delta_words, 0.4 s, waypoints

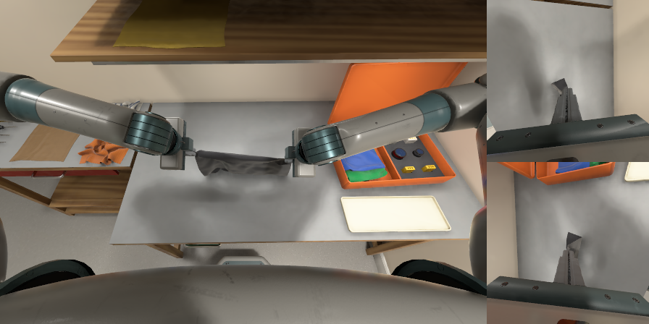R 154 572 366, -4 89 45, -1 45 -89, 2. L -169 538 370, 5 89 45, 1 -45 89, 2. Base. Head 0 58. Camera 1538, 0 85 53, 100 0 0

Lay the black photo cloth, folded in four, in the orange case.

R left 1 down 82 near 97 tipnear 27 ccw 2 open 1 L left 2 down 94 near 105 tipnear 27 ccw 2 close 1 B500500500 E499500
